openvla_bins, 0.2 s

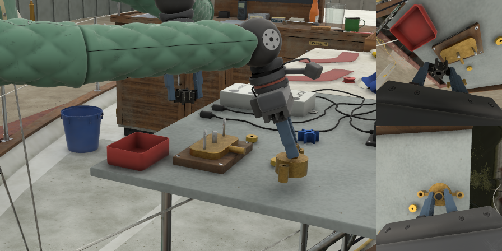R 195 43 1049, 34 92 19, -24 28 -93, 23. L -7 -66 1174, 11 99 -4, 94 -9 33, 49. Camera 424, 2 -96 -29

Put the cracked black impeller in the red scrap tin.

128 128 128 128 128 128 0 92 135 124 129 85 115 90
